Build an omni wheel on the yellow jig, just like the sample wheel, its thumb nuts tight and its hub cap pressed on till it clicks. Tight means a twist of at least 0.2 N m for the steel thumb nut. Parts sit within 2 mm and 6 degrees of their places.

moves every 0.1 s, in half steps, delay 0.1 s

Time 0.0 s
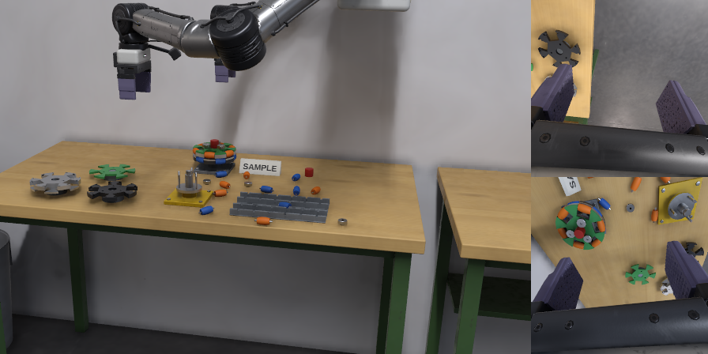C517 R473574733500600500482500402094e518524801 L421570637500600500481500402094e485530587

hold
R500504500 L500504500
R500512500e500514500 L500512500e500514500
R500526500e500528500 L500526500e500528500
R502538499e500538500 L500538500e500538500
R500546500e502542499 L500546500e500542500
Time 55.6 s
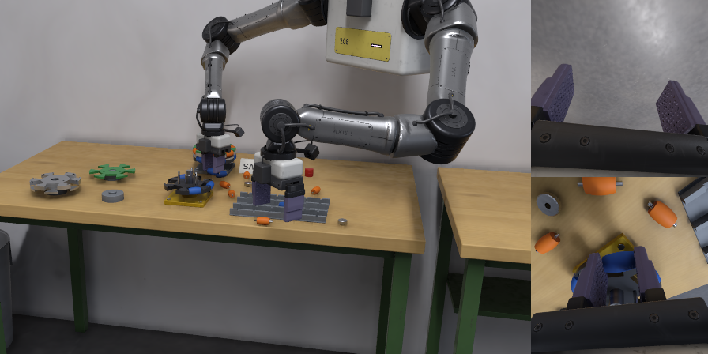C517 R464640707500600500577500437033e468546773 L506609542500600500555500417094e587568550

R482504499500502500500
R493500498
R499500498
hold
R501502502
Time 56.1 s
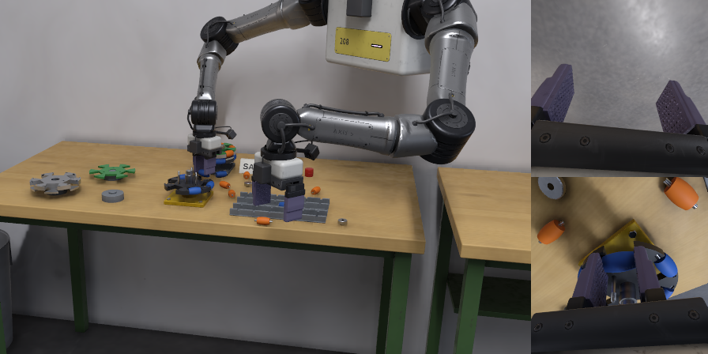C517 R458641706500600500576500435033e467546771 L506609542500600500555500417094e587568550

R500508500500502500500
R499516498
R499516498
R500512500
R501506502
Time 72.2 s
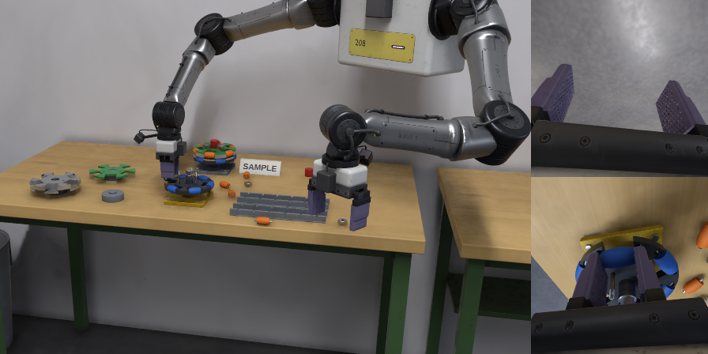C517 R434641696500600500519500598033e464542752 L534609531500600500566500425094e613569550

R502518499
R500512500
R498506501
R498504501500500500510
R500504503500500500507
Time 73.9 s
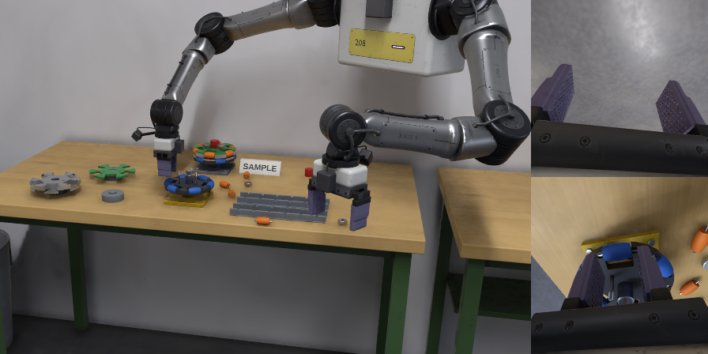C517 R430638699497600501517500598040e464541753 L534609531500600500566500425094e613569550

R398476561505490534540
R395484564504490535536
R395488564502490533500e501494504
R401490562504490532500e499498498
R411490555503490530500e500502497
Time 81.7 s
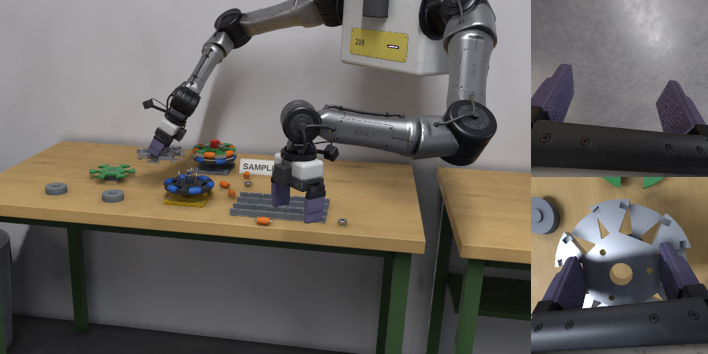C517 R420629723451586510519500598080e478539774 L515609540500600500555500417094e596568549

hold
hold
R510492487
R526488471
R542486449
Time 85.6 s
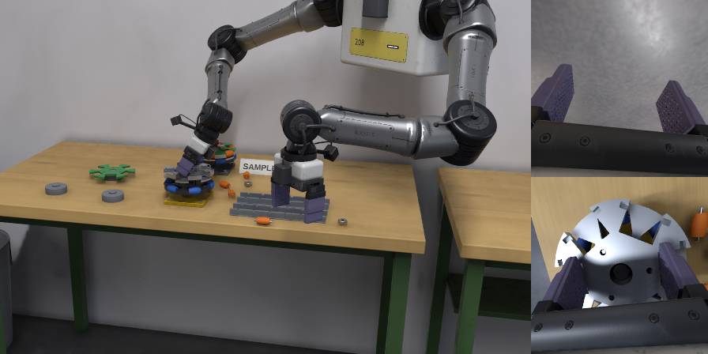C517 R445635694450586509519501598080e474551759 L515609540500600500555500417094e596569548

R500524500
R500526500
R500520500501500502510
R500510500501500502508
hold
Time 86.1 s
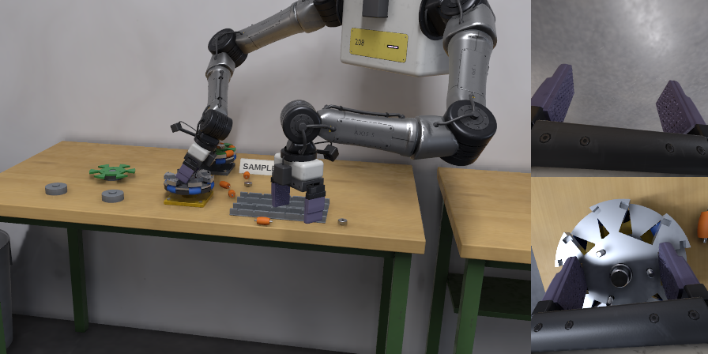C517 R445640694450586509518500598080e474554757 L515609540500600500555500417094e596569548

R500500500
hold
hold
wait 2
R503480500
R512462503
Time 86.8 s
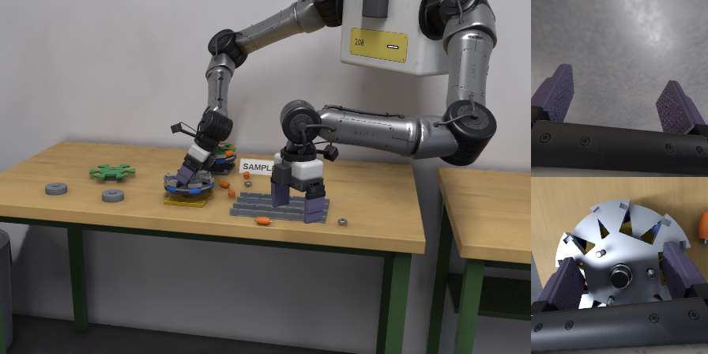C517 R445640694450586509519500598088e474554757 L515609540500600500555500417094e596569549

R544460509499504496500
R581468514499508488500
R610484517497512482500
R623498520496514481460
R630506523494514479460e516510518
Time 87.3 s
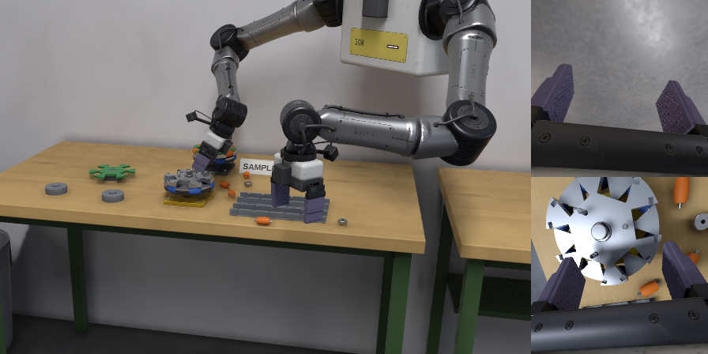C517 R461632697457590510524500597088e476551764 L515609540500600500555500417094e596569549

R630512523494514479460
R628516521494514479500
R630518520493516480500
R630518520493516480462
R628520521493514480500
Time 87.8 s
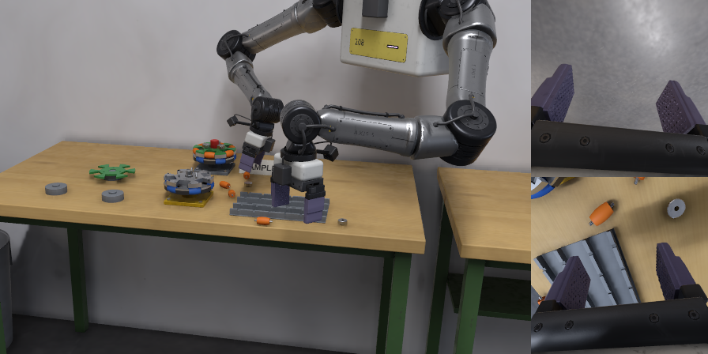C517 R496635703475596509537500593071e481557768 L515609540500600500555500417094e596569549

R626522521491514482500
R624522519491514482500e531538504
R618520517492512483500
R606518515492512486500
R585514513493510488500
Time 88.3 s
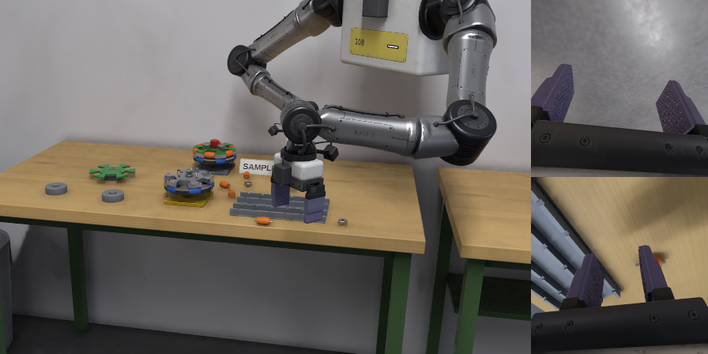C517 R530640708493600504549500587042e490567770 L515609540500600500555500417094e596568549

R563510510496506491500
R531506504496504495500
hold
R498500501
hold
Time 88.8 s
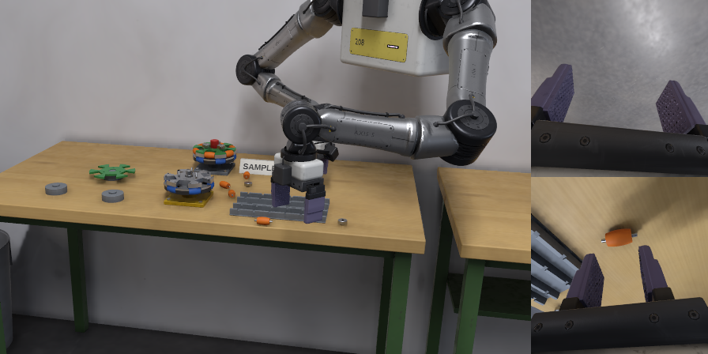C517 R545643710500600500554500584042e496573771 L515609540500600500555500417094e596568549

R500504500
R499520498
R499538498
R500544500
R500540500
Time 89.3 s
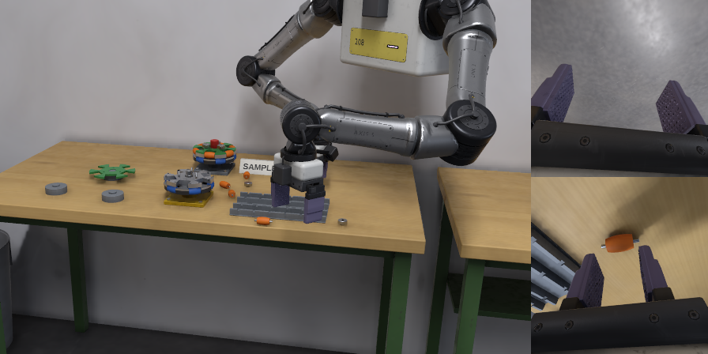C517 R544647710500600500554500584042e497574771 L515609540500600500555500417094e596568549

R498530501
R498522501500502500500
R500512500
hold
hold
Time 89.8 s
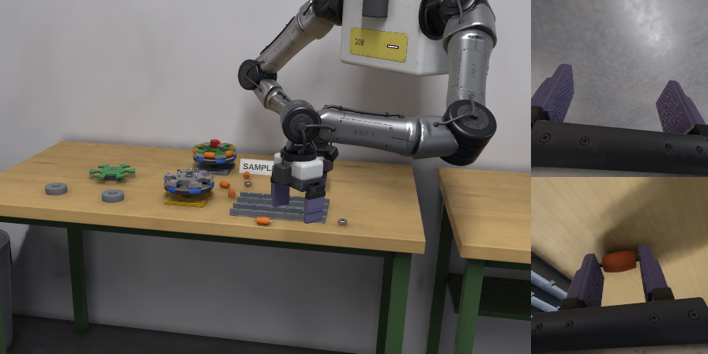C517 R544655710500600500555500584042e498576769 L515609540500600500555500417094e596568549

R500498500500500500480
hold
R500500500
hold
hold
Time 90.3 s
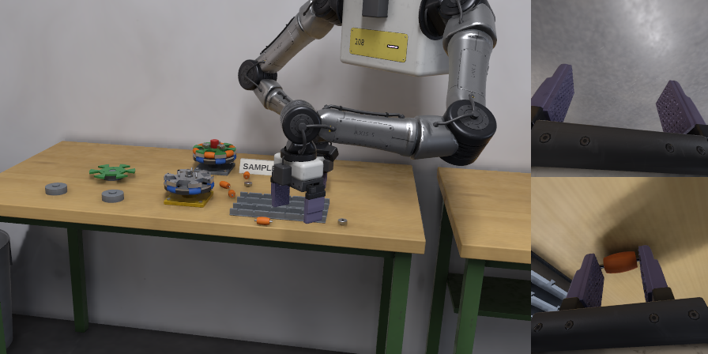C517 R544655710500600500555500584039e498576769 L515609540500600500555500417094e596568549

hold
hold
hold
R490484497
R480466493
R452456486500502500500
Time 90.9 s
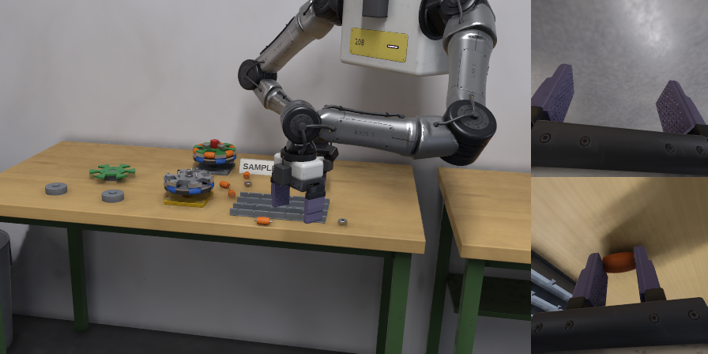C517 R544653710500600500555500584033e497576770 L515609540500600500555500417094e596568549

R426454478500504500500
R406454471500504500500e453448498
R393458468500504500500
R386462465500504500500
R386466465500506500500
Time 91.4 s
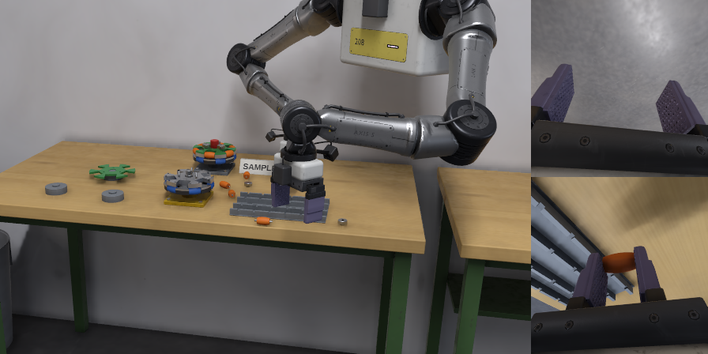C517 R523641703500600500557500582033e487564770 L515609540500600500555500417094e596568549

R386472465500506500500
R385476464500506500500
R384482462
R382486463498504501500
R385494464498506501500
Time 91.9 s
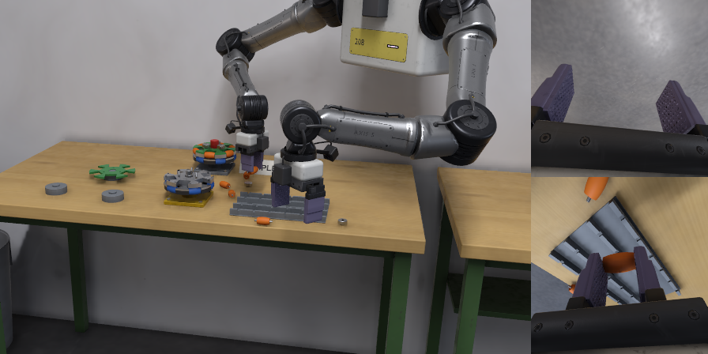C517 R491634694500600500561500579033e479554767 L515609540500600500555500417094e596568549

R390500467501506502500
R408506471501504502500e478496464
R428508477
R449510486500502500500
R466510491
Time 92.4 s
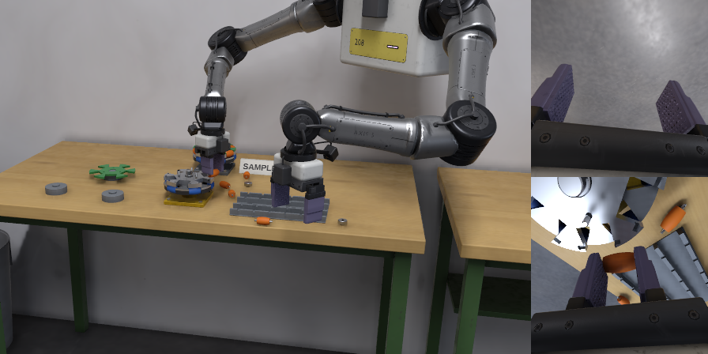C517 R464634685500600500564500577033e473552758 L515609540500600500555500417094e596569549

R482506493
hold
R500500500
hold
hold
hold
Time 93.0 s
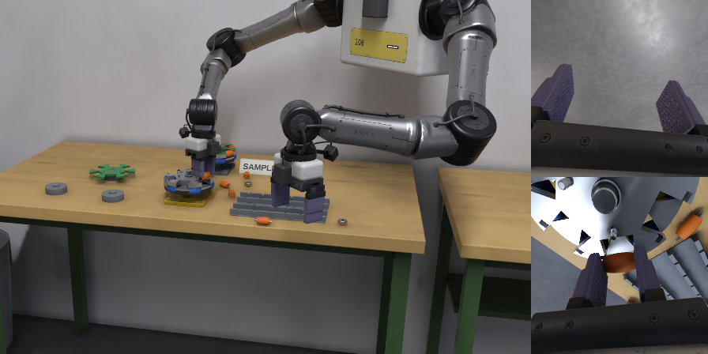C517 R459636684500600500565500576033e473553756 L515609540500600500555500417094e596569548

R501500502
hold
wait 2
R500508500
R502516499500498500500
R502516499
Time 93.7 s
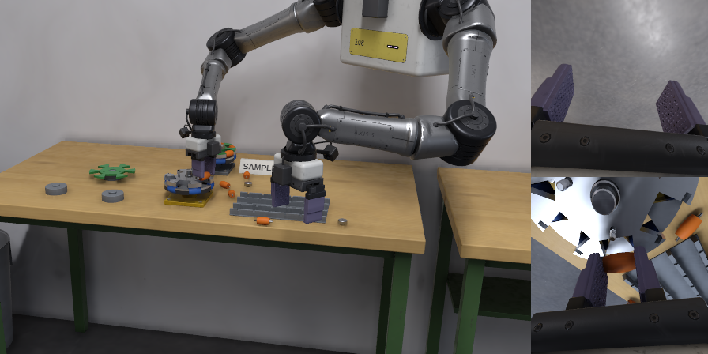C517 R460636684500600500565500576033e473553756 L515609540500600500555500417094e596569548

R500512500
R500508500
R500504500500500500510
R500502500500500500507
hold
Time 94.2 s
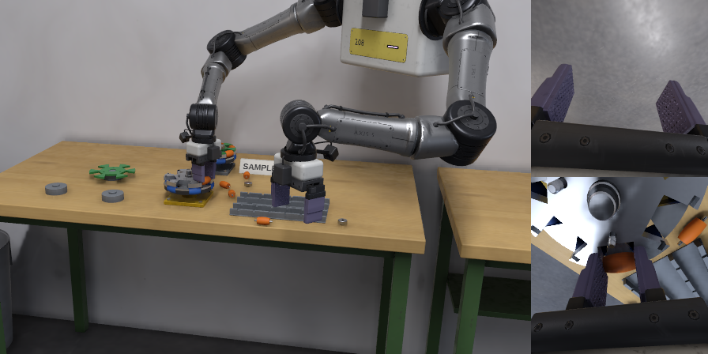C517 R460639684500600500564500577033e473555755 L515609540500600500555500417094e596569548

hold
hold
hold
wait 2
R505484496
R514470489500504500503
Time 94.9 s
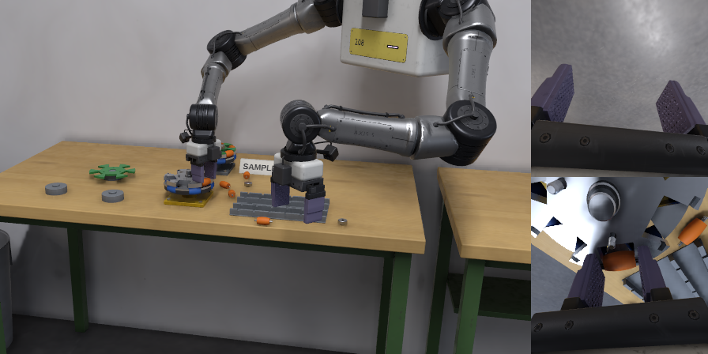C517 R460639684500600500564500577040e473555755 L515609540500600500555500417094e596569548

R526474478500518500500
R540488463500530500500
R556500448500540500500
R567508440500550500500
R575516436500556500500
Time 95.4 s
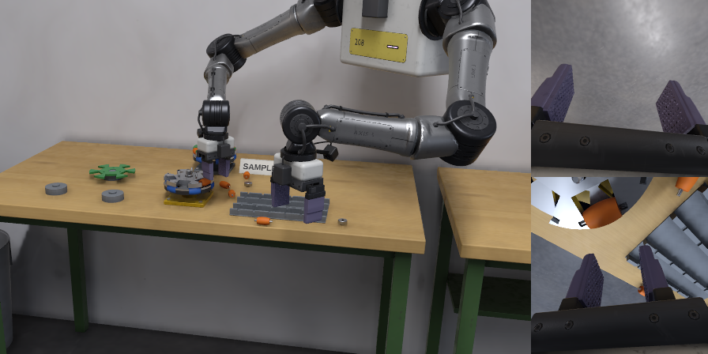C517 R471635674500600500582500558043e473557751 L515609540500600500555500417094e596569548

R577520432500558500500
R580522430500560500500e520554437
R580522430500560500500e525554436
R572520436500556500500
R565516444500550500500
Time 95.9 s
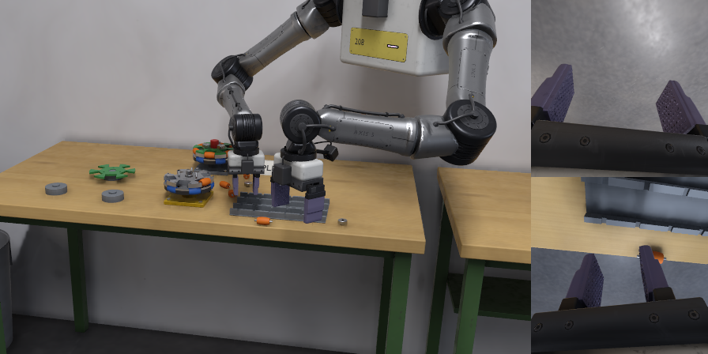C517 R492640655500600500600500506043e478572735 L515609540500600500555500417094e596568549

R552512453500542500500
R541508464498532501500
R521504482498516501500
R506502495
hold
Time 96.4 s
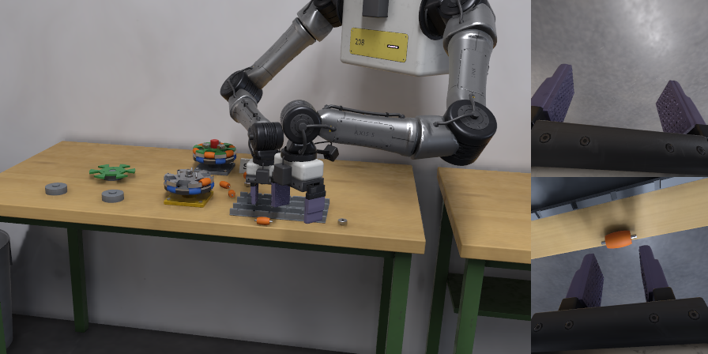C517 R503643646499600500597501477043e485582725 L515609540500600500555500417094e596568549

hold
R500520500500496500500
R499540498500492500500
R499544498500490500500
R499538498499492498500
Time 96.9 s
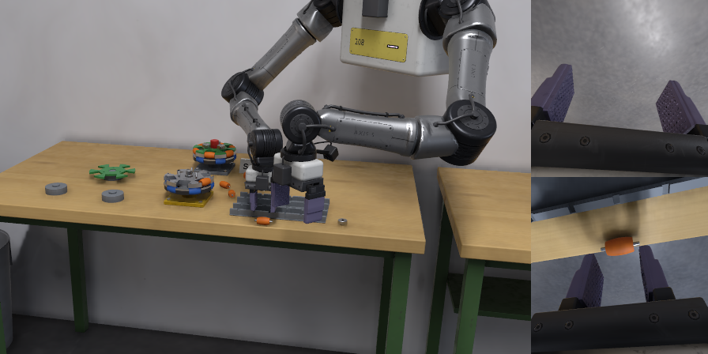C517 R502648646499600500598501481043e486583724 L515609540500600500555500417094e596568549

R500530500499494498500
R500522500
R500512500
hold
R500500500
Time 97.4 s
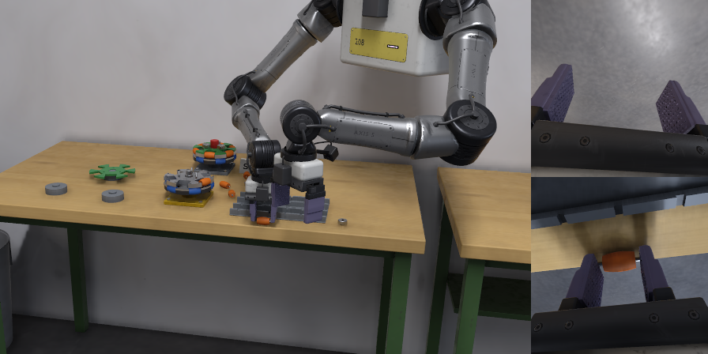C517 R502655646500600500599500485043e488585723 L515609540500600500555500417094e596568549

R500500500500500500479
hold
hold
hold
hold
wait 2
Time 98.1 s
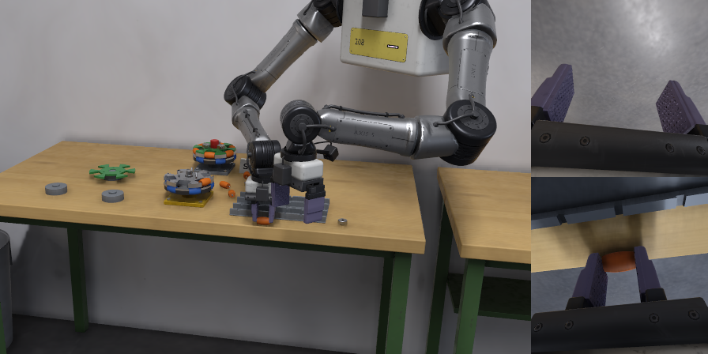C517 R502655646500600500599500485033e488585723 L515609540500600500555500417094e596568549

hold
R495484504
R486466508
R466456518
R446452531
R427450543502502499500e462454546
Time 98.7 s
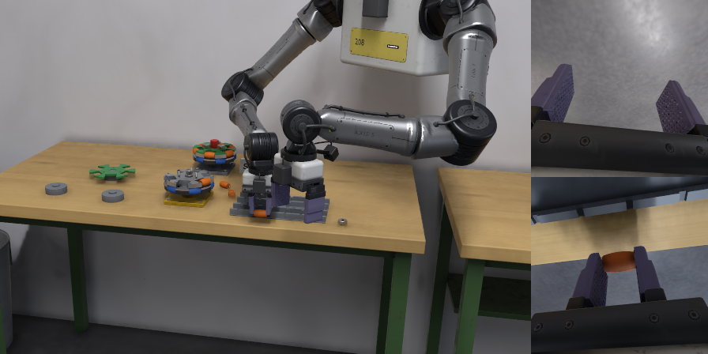C517 R499649648500600499599500485033e485582726 L515609540500600500555500417094e596568549

R413452548e463448550
R408456551500502500500e470450553
R407464553
R404470555
R402478556501502502500
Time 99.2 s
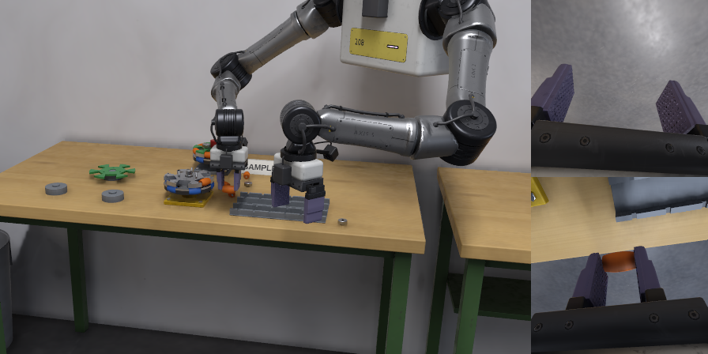C517 R476636661500600500599500483033e477569740 L515609540500600500555500417094e596569549

R405486554
R413496551500502500500
R428504541
R444510532
R460512520
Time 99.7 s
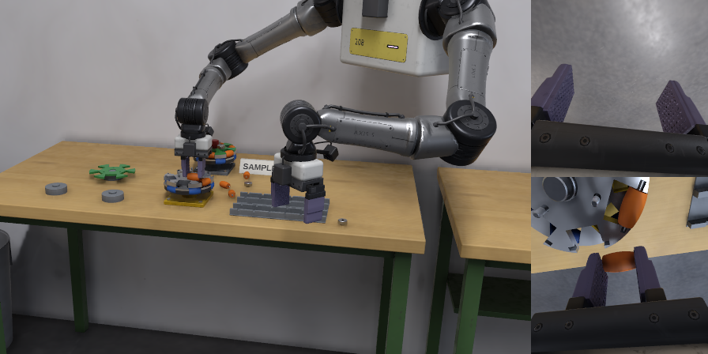C517 R452633675500600500598500482033e474561749 L515609540500600500555500417094e596569549

R472510516
R484506509
hold
hold
hold
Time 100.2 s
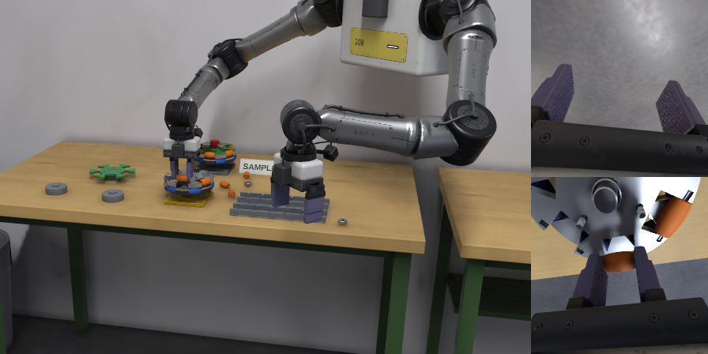C517 R445636678500600500598500482033e474561749 L515609540500600500555500417094e596569549

hold
R502508499500498500500
R500516497500494500500
R502516499
R500512500
R500508500
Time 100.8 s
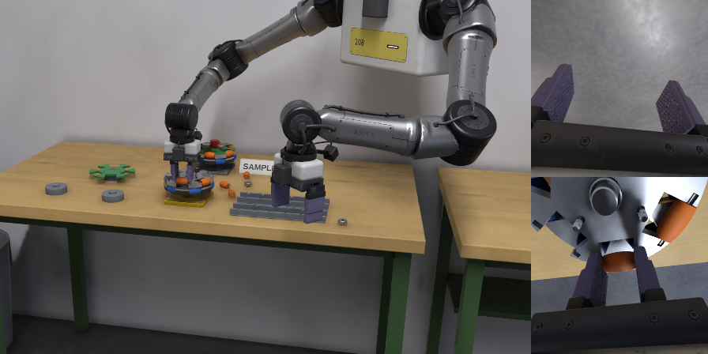C517 R445638678500600500599500485033e475562748 L515609540500600500555500417094e596569549

R500504500500500500510
R500502500500500500507
hold
hold
hold
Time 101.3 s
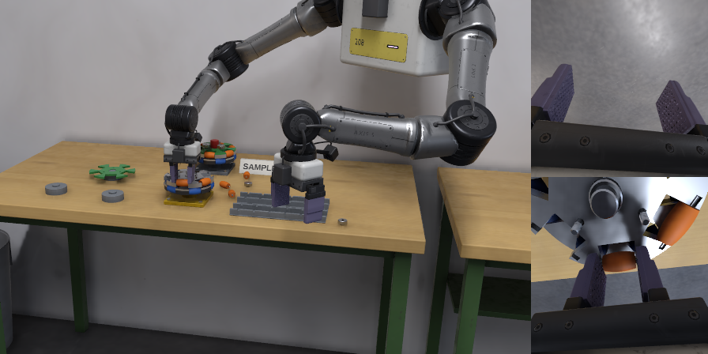C517 R445639678500600500599500485040e475562748 L515609540500600500555500417094e596569549

hold
R500500500
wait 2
R502482503500500500503
R505466514
R514460539500504500500
R528464567500510500500e509460571
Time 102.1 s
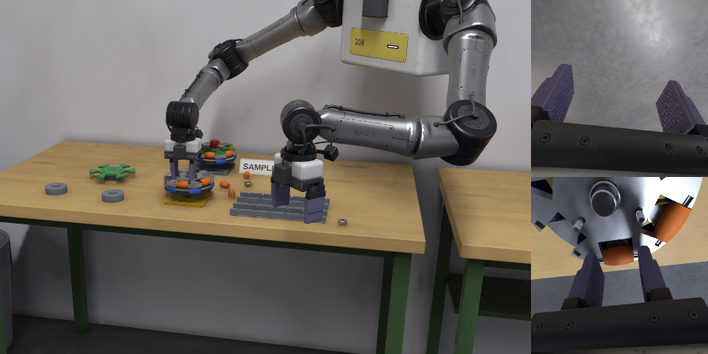C517 R446636679500600500599500485043e475561750 L515609540500600500555500417094e596568549

R540474590500514500500
R545486604500514500500
R549496608502514499500
R547502610502516499500
R546506608499516498500
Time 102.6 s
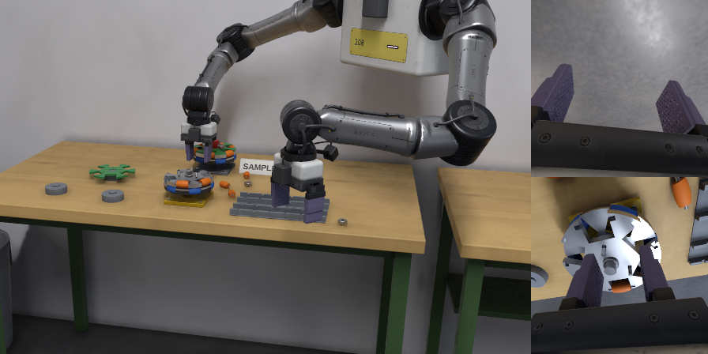C517 R456630703499600500596501473043e481549773 L515609540500600500555500417094e596569548

R547508605499514498500
R545510599500514500500
R539512588500512500500
R530510570500510500500
R522506549500508500500
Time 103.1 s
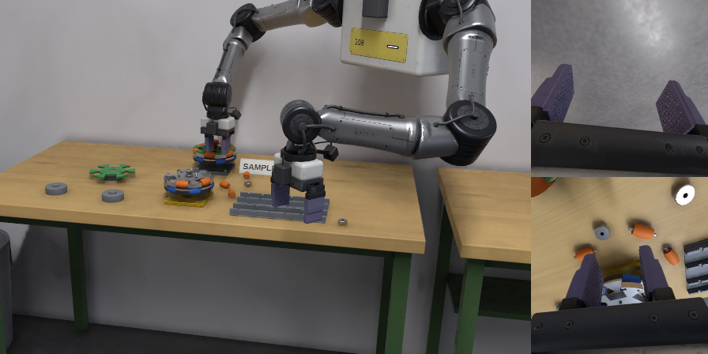C517 R468632731499600500592500460043e491535791 L515609540500600500555500417094e596569548

R512502526
hold
hold
hold
hold
B501499501
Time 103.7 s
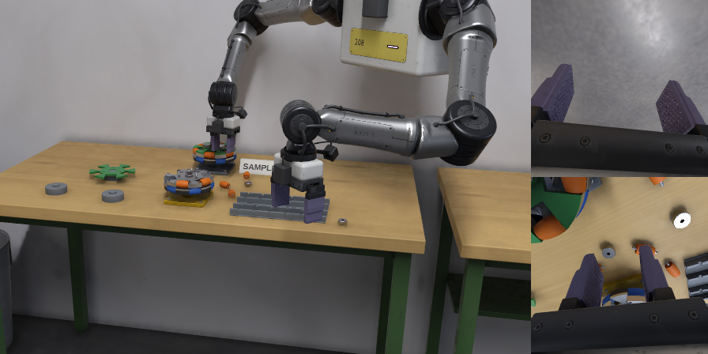C517 R471633738499600500590500457043e493531793 L515609540500600500555500417094e596569548

B507493509
R498500501 B518483523
B527473536
B530469540
B525472535
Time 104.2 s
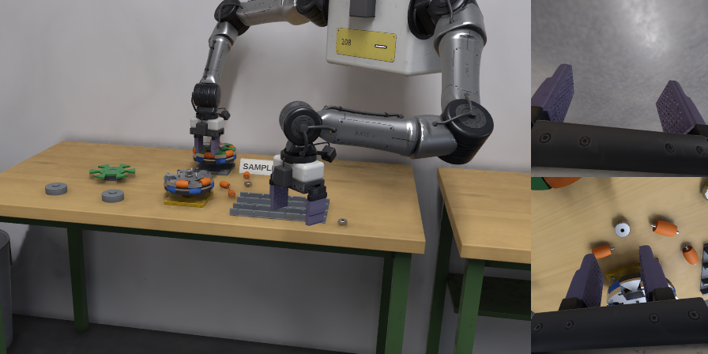C517 R455633730499600500593501464043e477531789 L515608537500600500562500421094e595569551

B514482522
hold
hold
hold
hold
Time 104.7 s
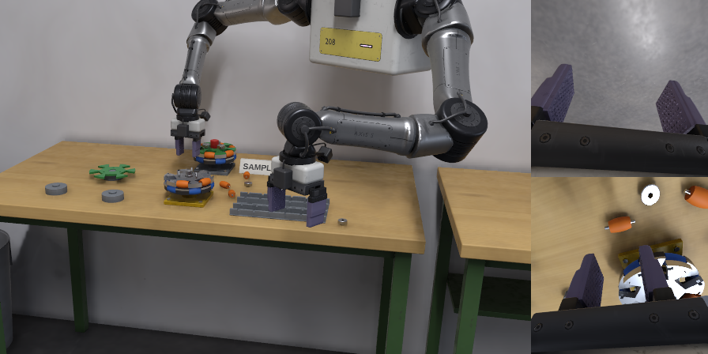C517 R445633725500600500595500469043e459531783 L515609535500600500566500425094e594569554

hold
hold
hold
R500518500
R500536500
